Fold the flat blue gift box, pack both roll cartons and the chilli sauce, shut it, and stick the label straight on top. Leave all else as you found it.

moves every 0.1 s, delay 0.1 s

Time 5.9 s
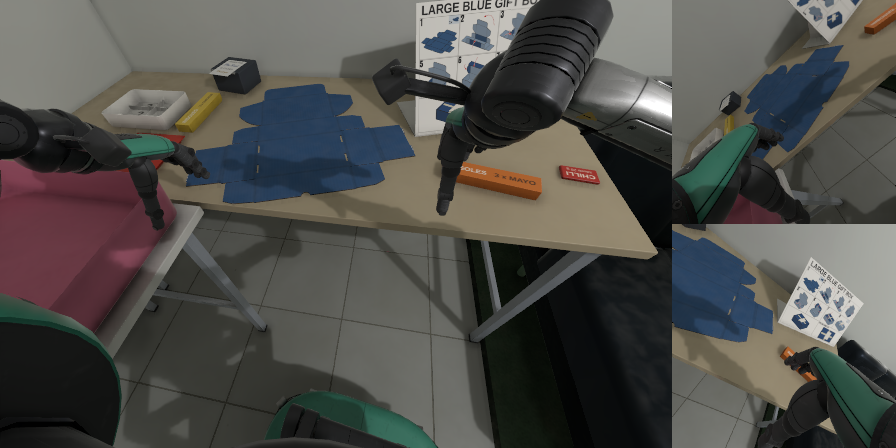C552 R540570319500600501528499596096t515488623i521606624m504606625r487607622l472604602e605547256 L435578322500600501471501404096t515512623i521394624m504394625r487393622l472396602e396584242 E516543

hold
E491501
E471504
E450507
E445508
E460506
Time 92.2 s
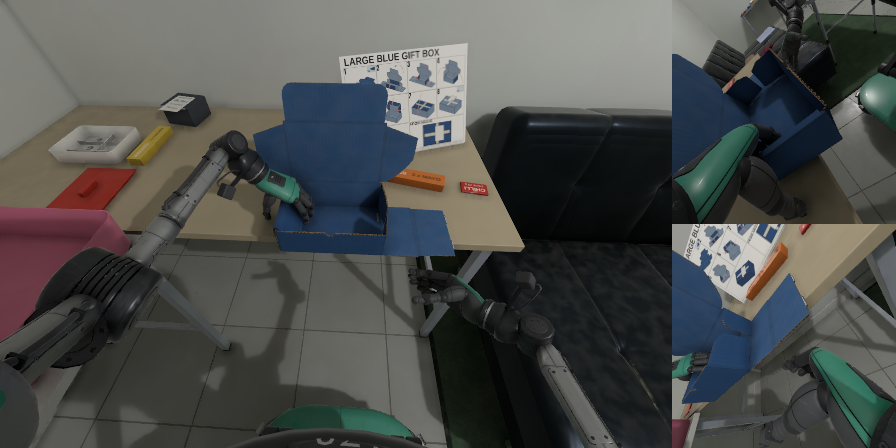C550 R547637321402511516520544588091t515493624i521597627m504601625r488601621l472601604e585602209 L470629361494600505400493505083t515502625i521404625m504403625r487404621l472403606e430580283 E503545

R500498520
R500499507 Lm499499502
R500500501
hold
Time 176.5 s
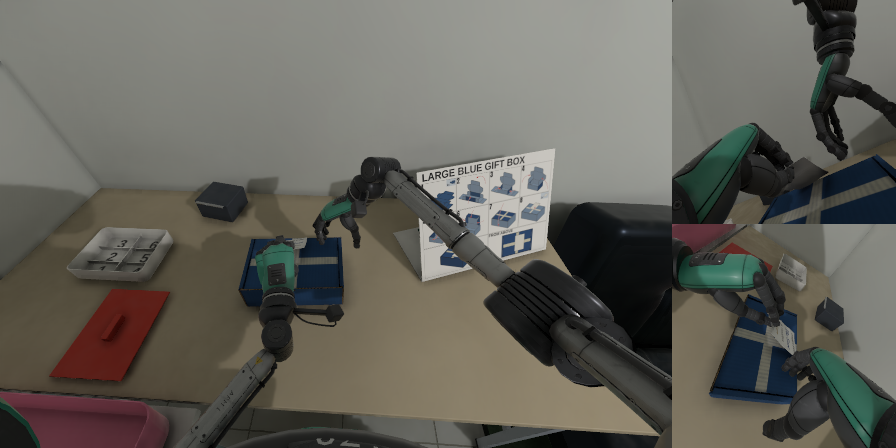C546 R504627354511599489406514532075t515502625i521592625m504592625r488592622l472593608e565578282 L476626341494557582513582444000t516460624i521450625m504450625r488454621l472451610e432607218 E503545

L500516492
hold
L500501500
hold
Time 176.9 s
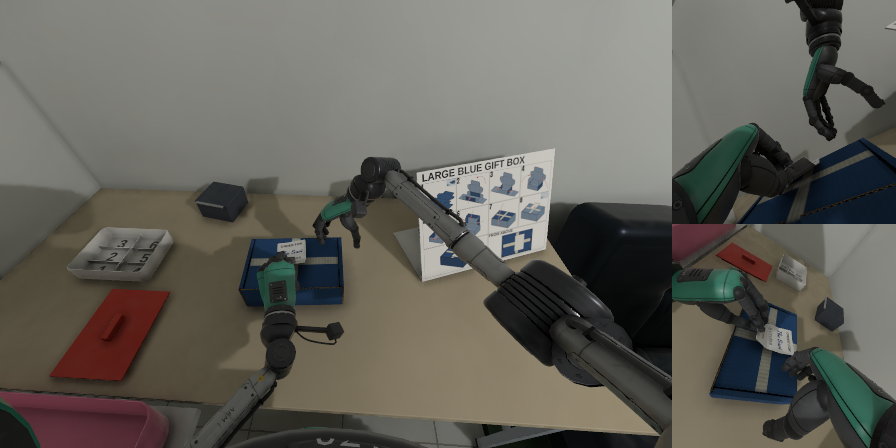C546 R504627354511599489406514532075t515502625i521592625m504592625r488592622l472593608e565578283 L476631339494557582513582444000t516460624i521450625m504450625r488454621l472451610e431607218 E503545

L500499500500501500500
L499499497500505500500
L498500495500509500500
L498500495500509500500
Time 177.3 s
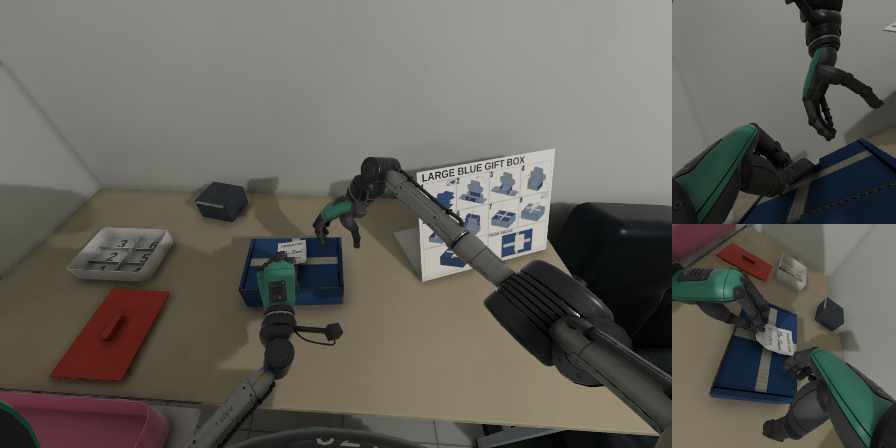C546 R504627354511599489406514532075t515502625i521592625m504592625r488592622l472593608e564578283 L476631338498557582511582443000t516460624i521450625m504450625r488454621l472451610e427606217 E503545

L499499497500507500500
hold
Lt501488496i499511495
hold
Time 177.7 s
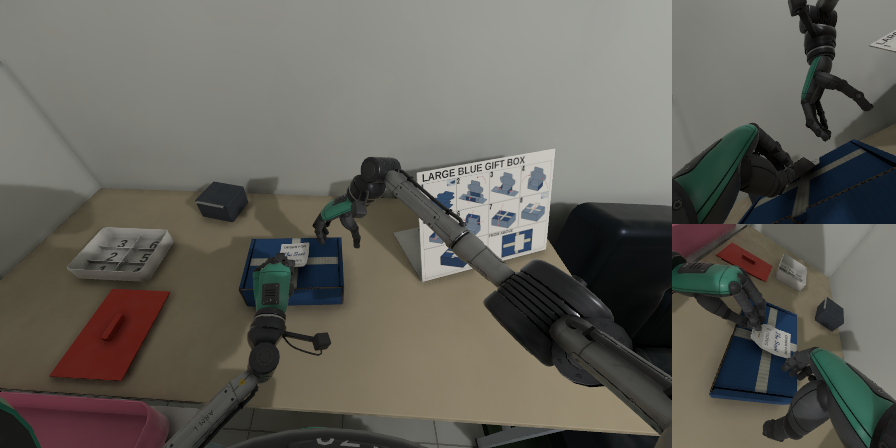C546 R504627354511599489406514532075t515502625i521592625m504592625r488592622l472593608e565578283 L476631337505558582506581442000t516460624i521450625m504450625r488454621l472451610e423605217 E503545

hold
R481504501
R464510501
R460515500
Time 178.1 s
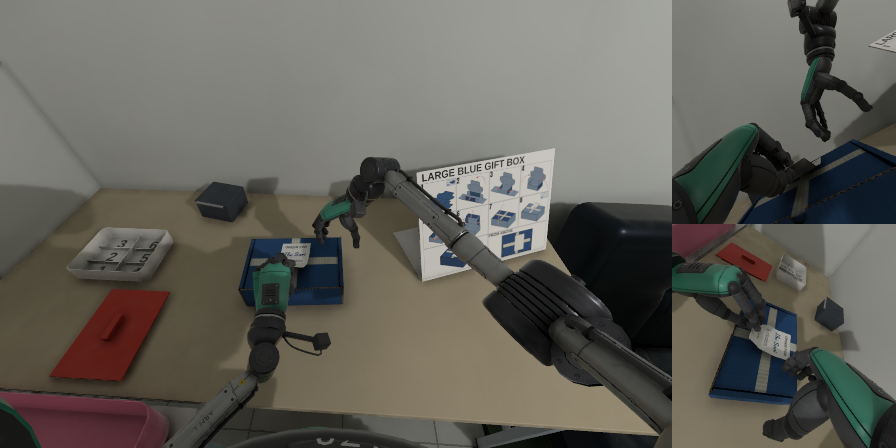C546 R499628354510599489406514532075t515502625i521592625m504592625r488592622l472593608e558577284 L475631337504558582506581442000t516461624i522450625m504450625r488454621l472451610e423605218 E503545

R470518500e475491507
R483517500e486492506
R495514501e493495503
R500509500e498500501 L501500499
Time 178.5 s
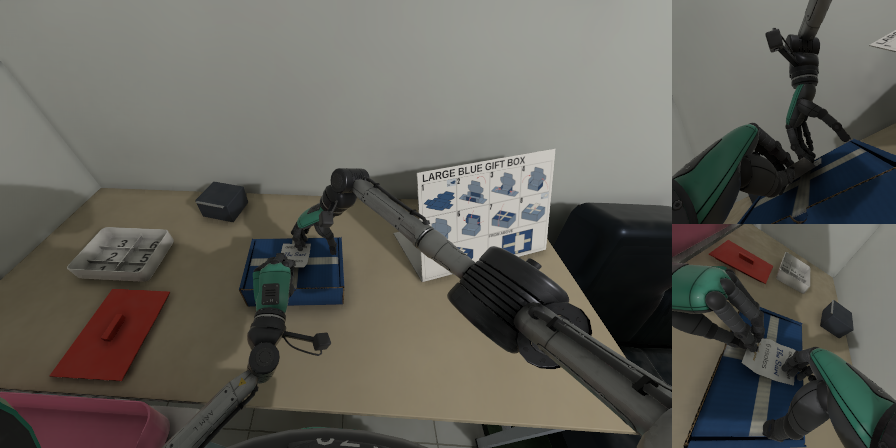C546 R488635355511599489406514532074t515502625i521592625m504590625r488592622l472593608e552574285 L476631337504557582506581442000t516461624i522451625m504449626r488454621l472451610e424605218 E503545

hold
hold
R503505499499500498500
R503505499m500504502
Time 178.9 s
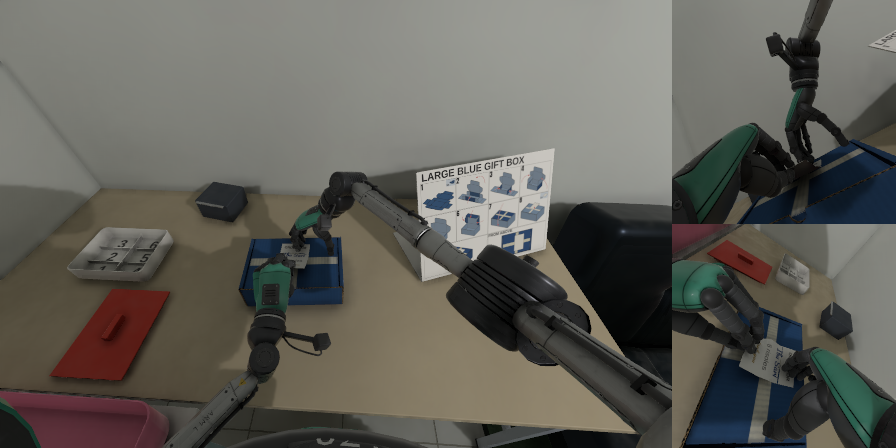C546 R488635355510599490406512532073t515502625i521592625m504589624r488592622l472593608e552575286 L476631337504557582506582442000t515461624i522451625m504449626r488454621l472451610e423605218 E503545

Lt502486495i498508497
Rm499505502 L502499500500498500500
Rm499506502 L504499500500495500500
L505499500500494500500
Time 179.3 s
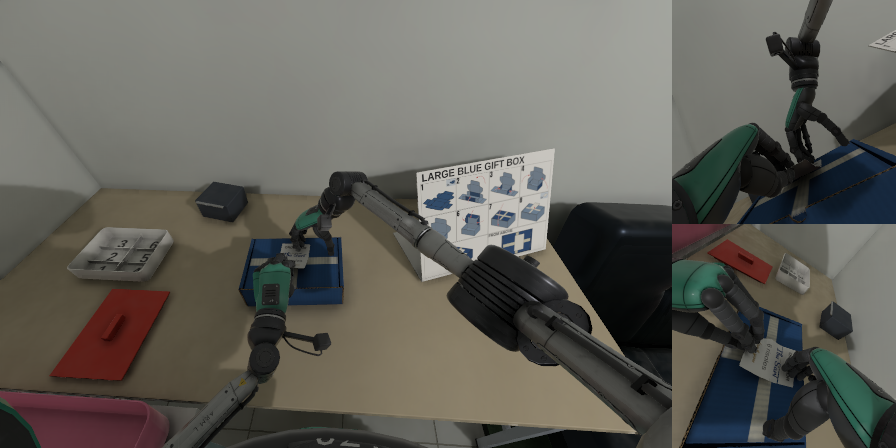C546 R488635355510599490406513532073t515502625i521592625m504589624r488592622l472593608e552575286 L476631337503557582507582443000t515461624i521451625m504449626r488454621l472451610e426605218 E503545

Rm499507502 L504499500500495500500
Rm499508502
L501500500
Rm499508502
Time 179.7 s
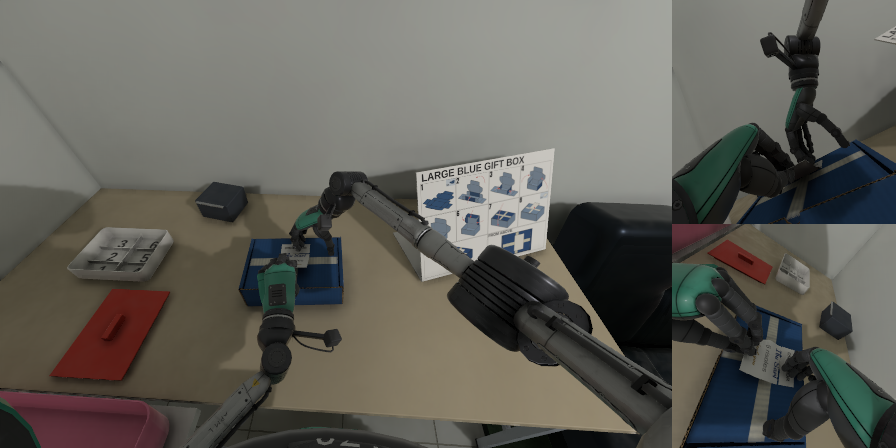C546 R488635355510599490406512532074t515502625i521592625m504590625r488592622l472593608e552575286 L477631337498557582510582443000t515461624i521451625m504449626r488454621l472451610e428606217 E503545

Rm499509502
Lt502490496i499506497m500505497
R503506500m499510502 Lt501496499i500502499m500502499
R503505500m499510501 Lt500501500i500499500m500499500r500499500l500499500
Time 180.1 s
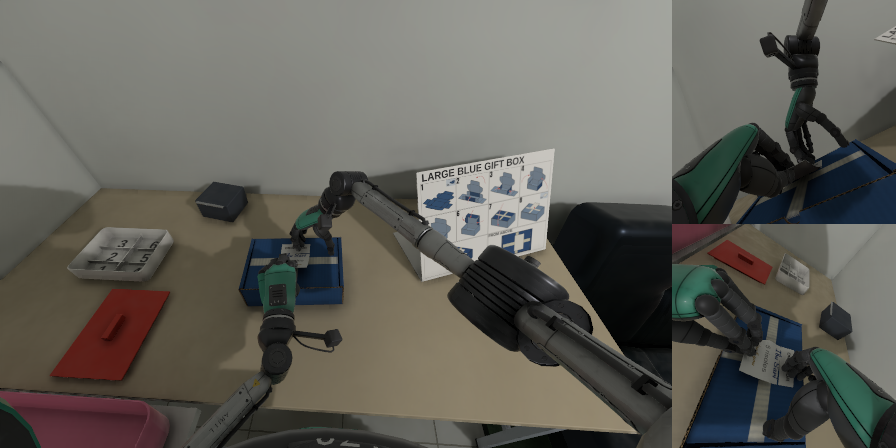C546 R488635355510599490406512532073t515502625i521592625m504589626r488592622l472593608e552575286 L477631337498557582510582443000t515461624i520451625m504449626r488454621l472451610e428606217 E503545

R502505500m499511501 Lt500501500i500499500r500498500l500498500
Lt500502500i500498500m500498500r500497500l500497500
Rm498511500 Lt500502500i500497500m500497500r500497500l500497500
Lt501506500i500492500m500492500r500492500l500493500
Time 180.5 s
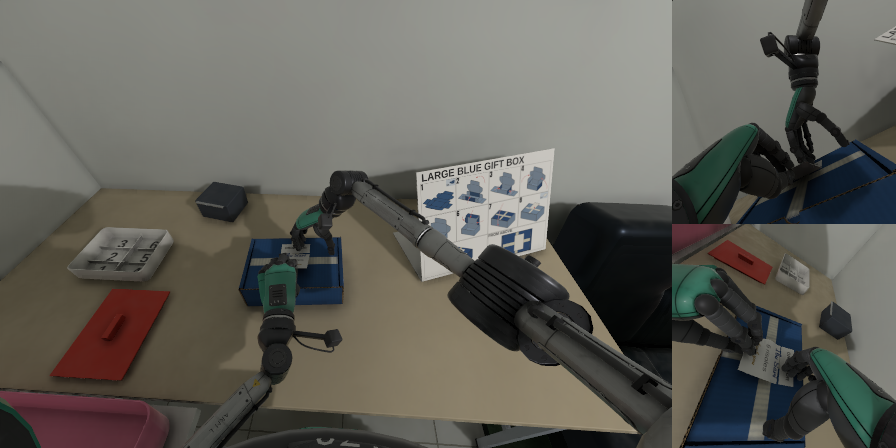C546 R488634355510599490406513532074t515502625i521592625m505590626r488592622l472593608e552574286 L477631337498557582510582443000t515464624i520449625m504448626r488452621l472448610e428606217 E503545

Rm498511500 Lt501512500i500485501m500488500r500487501l500484500
L499500500t501518499i500484501m500485500r500483501l500482500
L500500495t501517499i500487501r500489500l500487500
L500500488t500513499i500494500r499490500l500493499
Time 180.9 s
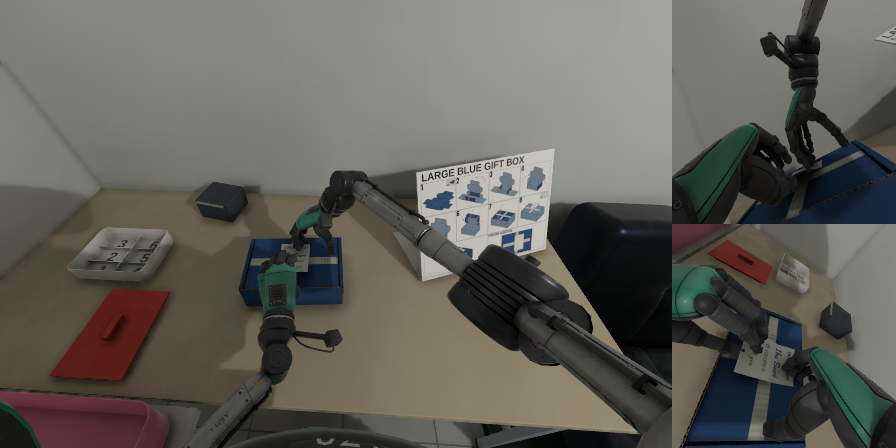C546 R488634355510599490406513532075t515502625i521592625m504593625r488592622l472593608e552574286 L477631337498557582510582443028t516477624i521434626m504434626r488437622l472432610e428606217 E503545

L500500482t499508499
Rm499505501 L500500480t499503499
Rm499504501 L500500480l500499500
Rm499503501 L500500482t500498500r500499500
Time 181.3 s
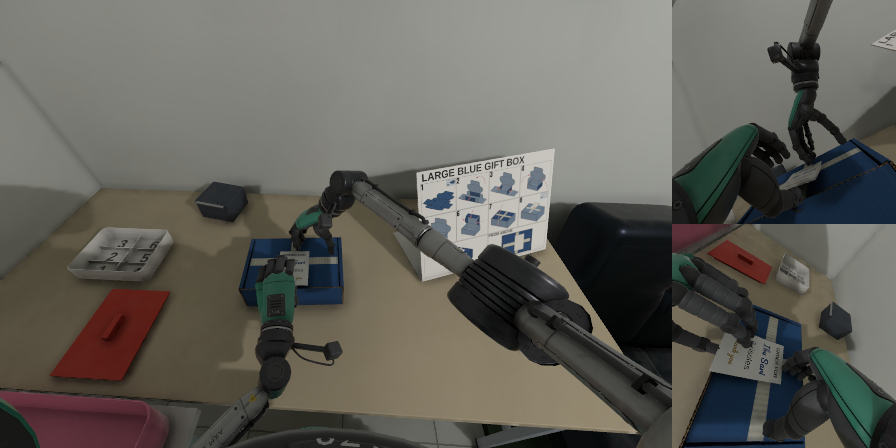C546 R488634355510599490406512532077t515502625i521592625m503597625r488592622l472593608e552574286 L477631329498557582510582443041t515487623i521431626m504430626r487430622l472428609e426604212 E503545

Rm500502501 L500500489t500496501
Rm500501501 Lt500495501
Rm500500501 Lt500495501
Lt500495501
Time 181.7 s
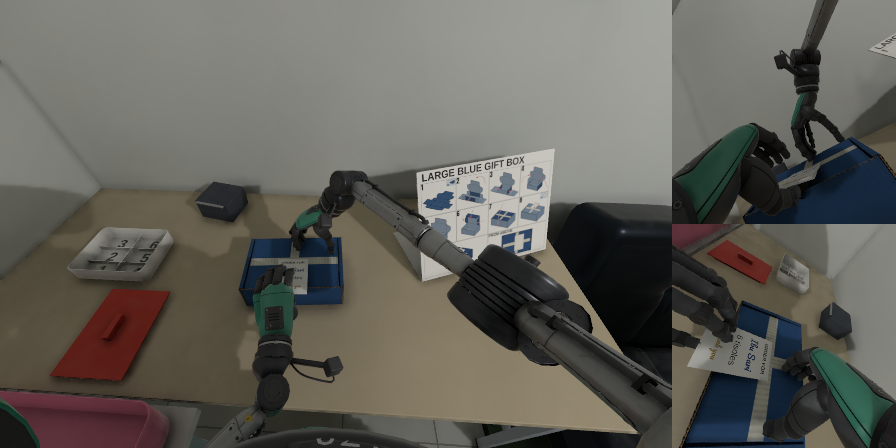C546 R488634355510599490406512532077t515502625i521592625m503596626r488592622l472593608e552574286 L477631325498557582510582443037t515483624i521431626m504430626r487429622l472427609e425603210 E503545

Rm500499500
Rm500499500
Rm500498500 Lt500498500
Rm500497501
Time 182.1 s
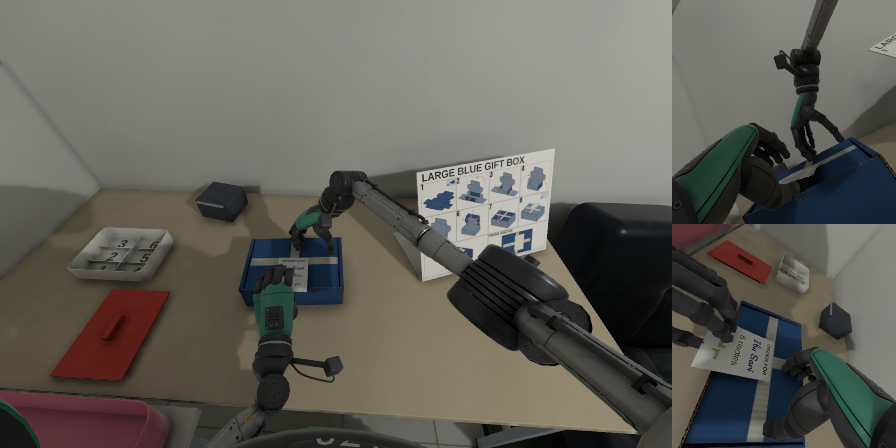C546 R488635355510599490406512532076t515502625i521592625m503595625r488592622l472593608e552574286 L477631325498557582510582443033t515479625i521431626m504430626r487429622l472427609e425603210 E503545

hold
Rm501496501 Lt499500500
R504503498
R506497495m501495501
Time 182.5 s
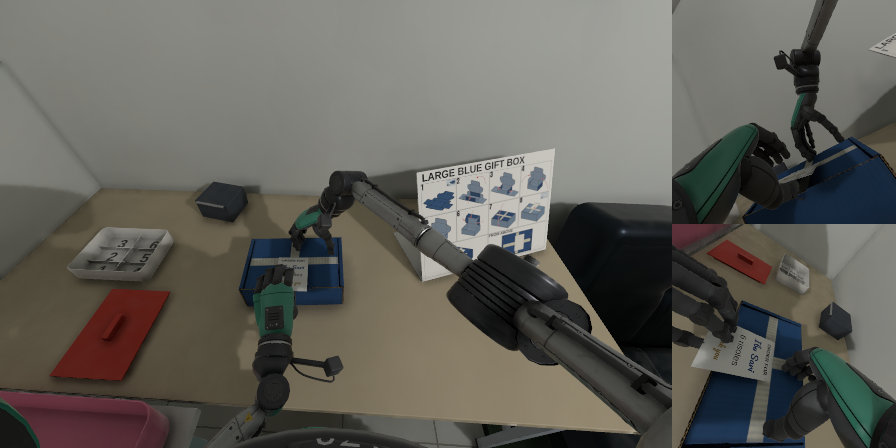C546 R488635355510599490406512532076t515502625i521592625m504595625r488592622l472593608e552574286 L477631325498557582510582443033t515478625i521431626m504430626r487429622l472427609e425603210 E503545

R508491492 L500500501
R508487491e520502499 L500499502
R508488490m500501500 L500498505t500501500
R505493493 L501498510
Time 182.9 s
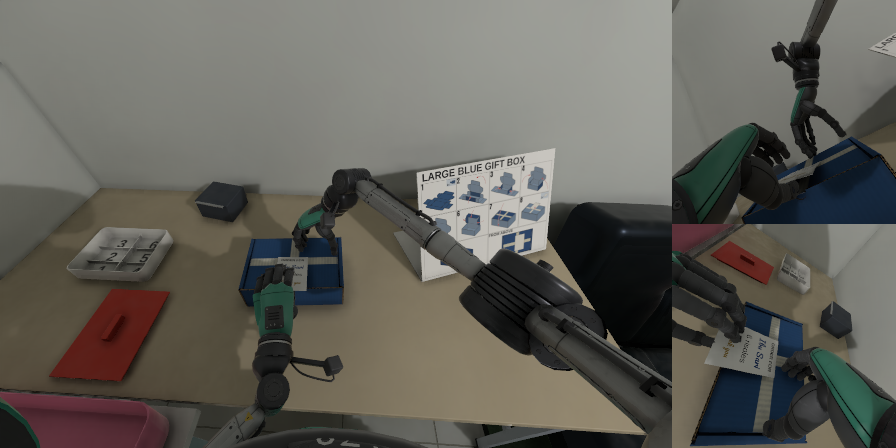C546 R491631352511599490406514532074t515502625i521592625m504590626r488592622l472593608e560576285 L477631326498557582510582443033t515478625i521431626m504430626r487429622l472427609e425604210 E503545

L500499514
L500500517t500501500
L500500518
L501500518
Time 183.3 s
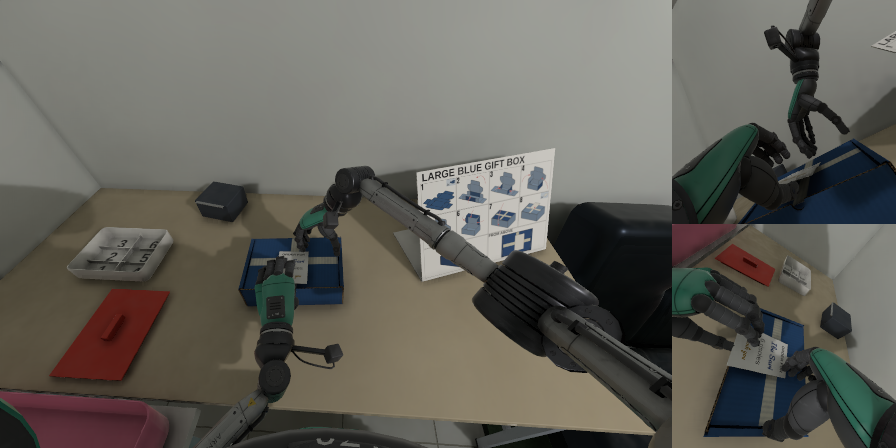C546 R492630350511599489406514532074t515502625i521592625m504591626r488592622l472593608e560576285 L478630332498557582510582443034t514479625i521431626m504430626r487429622l472427609e427605214 E503545

R501499500 L500500515
L500500509t501501500
L500500503
hold
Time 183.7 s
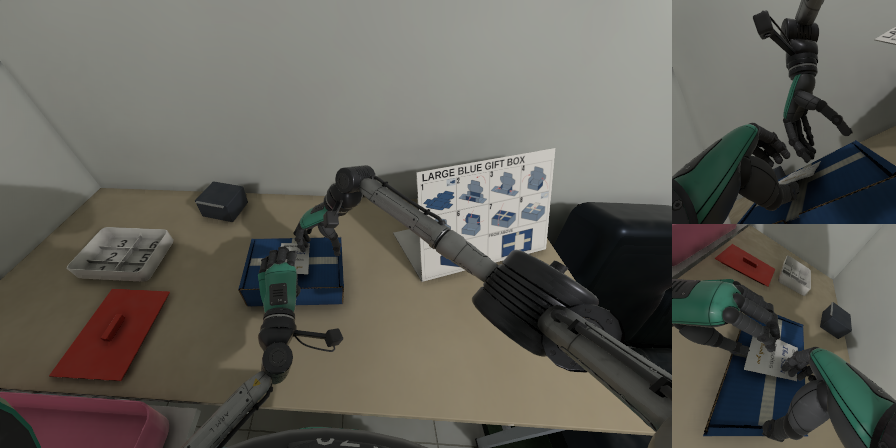C546 R492630351511599489406514532074t515502625i521592625m504591626r488592622l472593608e560576285 L478631337498557582510582443034t515480625i521431626m504430626r487429622l472427609e429606217 E503545

hold
hold
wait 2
L500499499t500499500
hold
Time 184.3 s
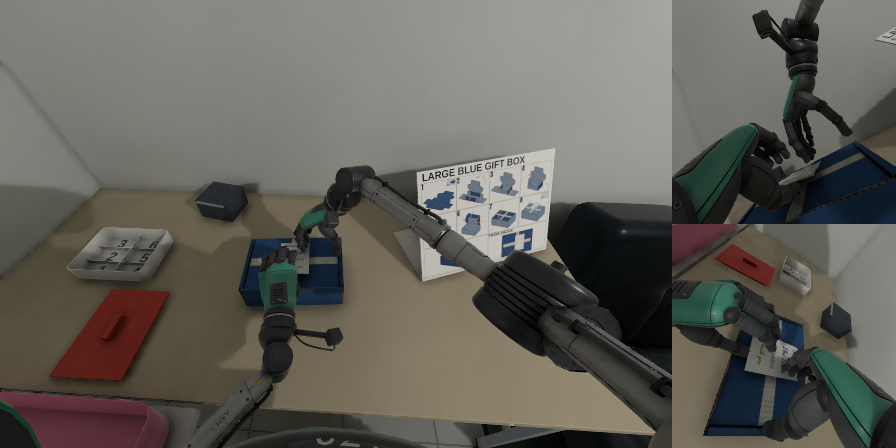C546 R492630351511599489406514532074t515502625i521592625m504591626r488592622l472593608e560576285 L478630337498557582510582443035t515480625i521431626m504430626r487429622l472427609e429606217 E503545

hold
hold
R492504501
R484508502500500501500 Lt500500499
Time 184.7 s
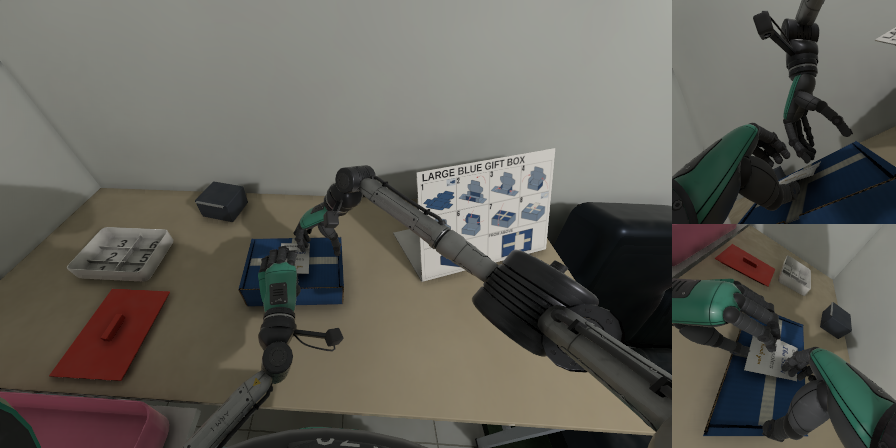C546 R491630351511599489406514532074t515502625i521592625m504591626r488592622l472593608e559576285 L478630337498557582510582443034t515479625i521431626m504430626r487429622l472427609e429606217 E503545

R485510502
R492511501
R497511500 L500500500
R499510500
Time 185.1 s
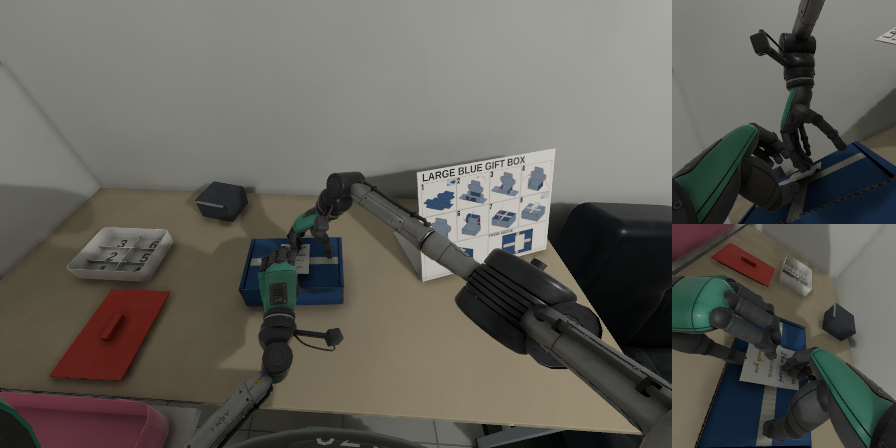C546 R486634351510599489406513532074t515502625i521592625m504590625r488592622l472593608e554576285 L478630337498557582510582443034t515479624i521431626m504430626r487429622l472427609e429606217 E503545

hold
R502507499m499504501 Lt499499501
hold
Rm499505501
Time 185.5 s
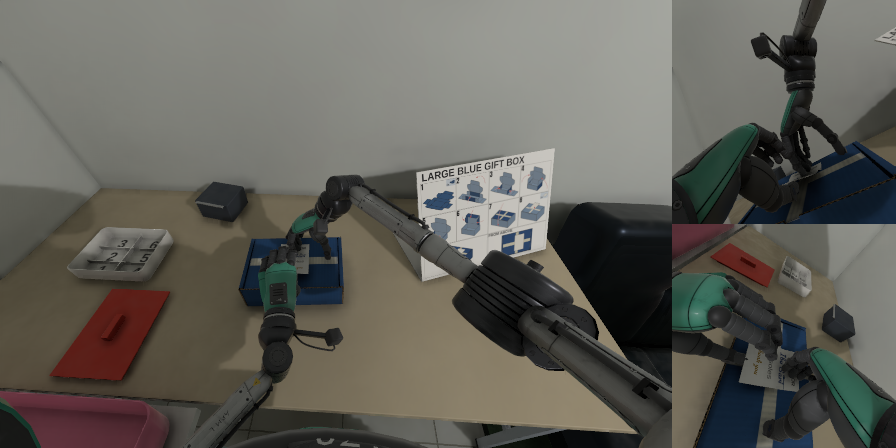C546 R486635352509599490406512532073t515502625i521592625m504589625r488592622l472593608e554576285 L478630337498557582510582443034t514479624i521431626m504430626r487429622l472427609e429606218 E503545

Rm499506501
hold
Ri499500500m499507501 Lt501500500
L500500499
Rm499508502 L500501497
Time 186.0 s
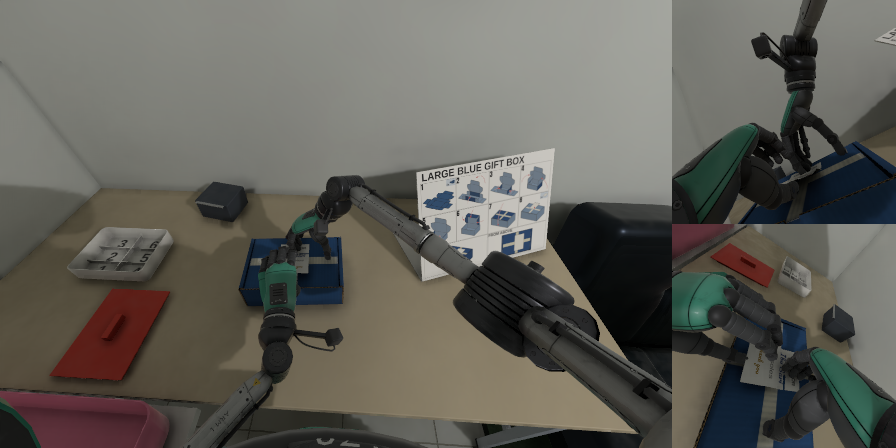C546 R486635352509599490406512532073t515502625i521592625m504589624r488592622l472593608e554576285 L478630337498557582510582443033t514478625i521431626m504430626r487429622l472427609e428606217 E503545

L500501496t501501500
Rm499509502 L500501495
Rm499510502 L500500494
Rm499511502 L501500493
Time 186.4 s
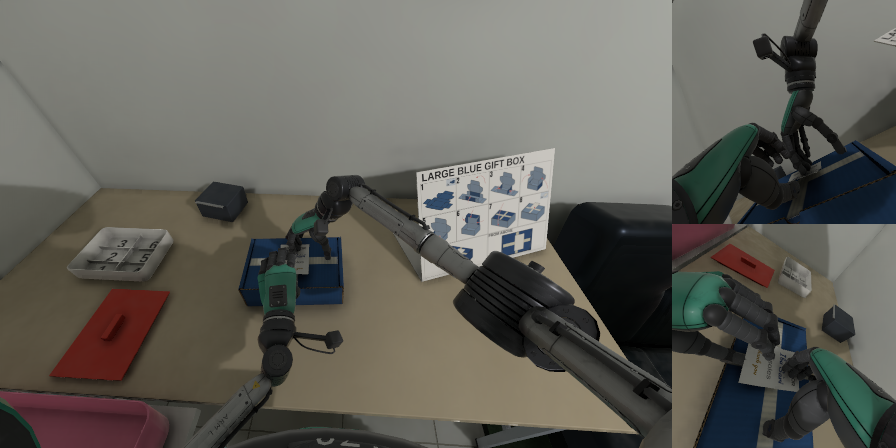C546 R486635352509599490406511531073t515502625i520592625m504589625r488592622l472593608e554576285 L477631335498557582510582443033t516478625i521431626m504430626r487429622l472427609e428606216 E503545

Ri501500500 Lt499502500
Rm498512502
Rm498512501 Lt499499500
Lt500497500
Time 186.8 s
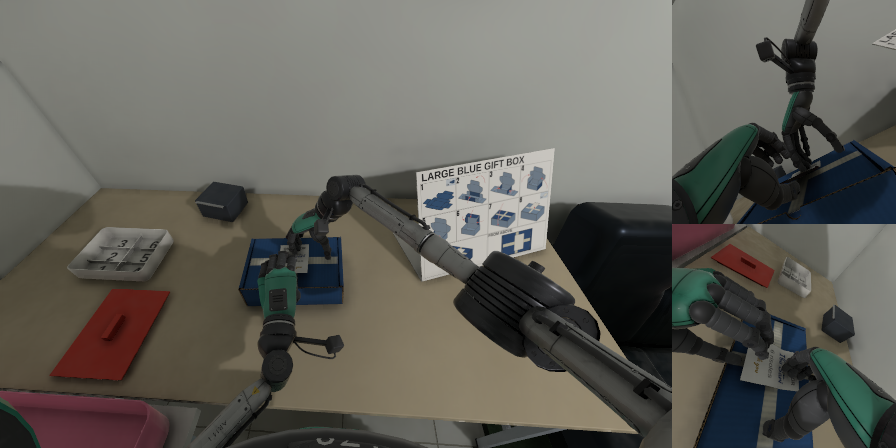C546 R486635352509599490406511531074t515502625i521592625m504590626r488592622l472593608e554576285 L478630334498557582510582443035t515480625i521431626m504430626r487429622l472427609e428606216 E503545

hold
Rm499512501
L499501502
L498501503
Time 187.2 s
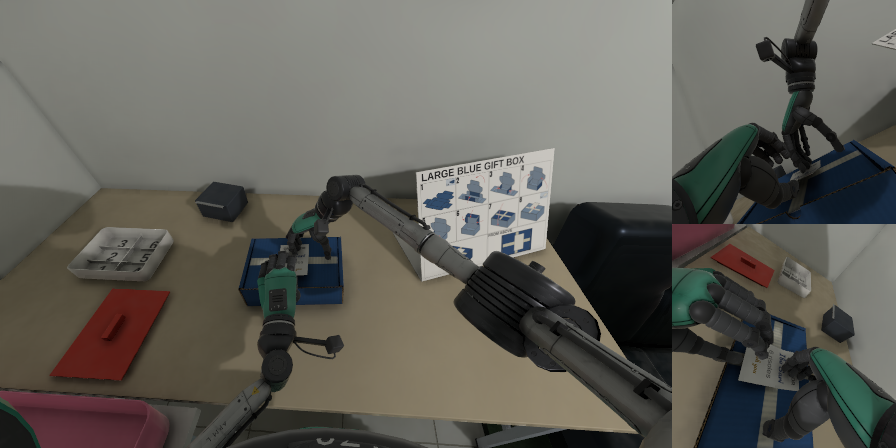C546 R486635352509599490406511531074t515502625i521592625m504591625r488592622l472593608e554576285 L478631334498557582510582443032t515477625i521431626m504430626r487429622l472427609e428606216 E503545

Rm499512500
L499501503
Rm499513500
hold
